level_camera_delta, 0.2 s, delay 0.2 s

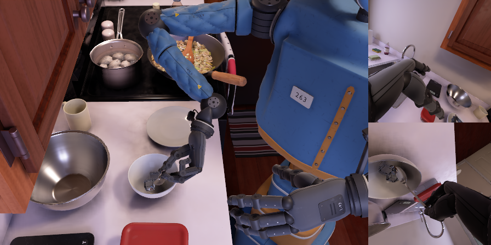R -48 757 564, -86 8 -50, 41 69 -59, 0, tips 17 40 123, 24 55 125, 6 52 123, -14 43 56. L 127 504 343, -64 49 59, 71 9 70, 96, tips 17 13 122, 29 -106 124, 6 -107 125, -18 -107 121. Camera 909, 0 71 70, 100 0 0

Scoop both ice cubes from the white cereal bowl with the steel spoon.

R501497499500500501500t503523490i499484493m500495497r500500500 L501500500500500500500
